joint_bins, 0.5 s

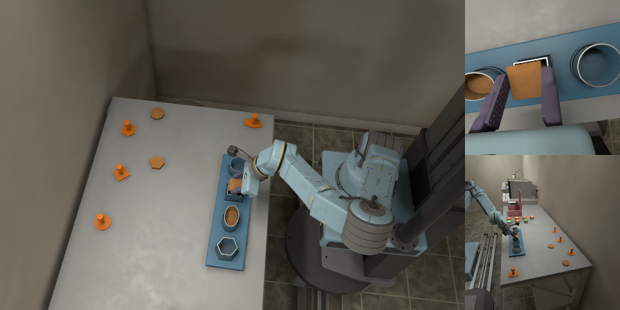R joints -76 59 -84 143 98 58 82, 467 82 86, 58 -4 -82, -4 -100 2, 39. Torso joints 465. Base. Camera 498 733 1276, -1 -52 -85, -99 -8 6

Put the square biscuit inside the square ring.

130 132 131 130 134 130 125 118 128 128 128 128
